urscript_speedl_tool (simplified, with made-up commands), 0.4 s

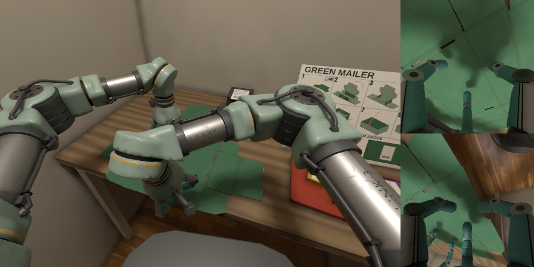R -70 413 265, 10 94 33, -97 17 -19, 41, tips 0 -29 133, 24 14 132, -25 14 133. L -109 409 475, 0 100 0, 29 0 96, 82, tips 0 49 146, 42 -24 146, -43 -24 146. Base. Head 8 38. Camera 1249, 0 63 78, 100 0 0

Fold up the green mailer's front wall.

right: speedl(in_tool([0.027, 0.008, 0.028, 0.02, 0.01, 0.06]), a=5)
right: rq_move(181)
right: set_thumb([0.000, 0.000, 0.000])
right: set_index([0.000, 0.000, 0.000])
right: set_middle([0.000, 0.000, 0.000])
left: speedl(in_tool([-0.022, -0.011, 0.056, 0.00, 0.00, 0.07]), a=5)
left: rq_move(108)
left: set_thumb([0.000, 0.000, 0.000])
left: set_index([0.000, 0.000, 0.000])
left: set_middle([0.000, 0.000, 0.000])
set_base([0.000, 0.000, 0.000])
set_head([0.00, 0.00])
